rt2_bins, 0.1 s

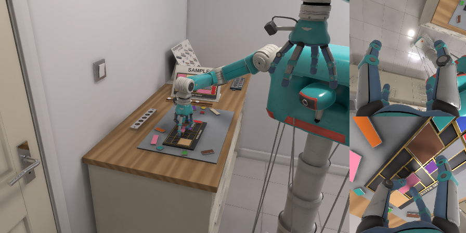R 264 -528 61, -1 0 -100, -50 87 0, 13, tips 0 -12 123, 76 0 122, 0 14 122, -76 0 122. L 481 58 501, 0 0 -100, 0 -100 0, 126, tips 0 73 123, 73 0 123, 0 -73 123, -73 0 123. Base. Camera 1136 318 695, -63 -65 -43, -73 69 2

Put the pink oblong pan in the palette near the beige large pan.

0 144 129 129 128 128 128 254 128 128 128 128 128 128 128 128 128 128 128 128 128 128 128 128 128 128 0 128 128 128 128 128 128 128 128 128 128 128 128 128 128 128
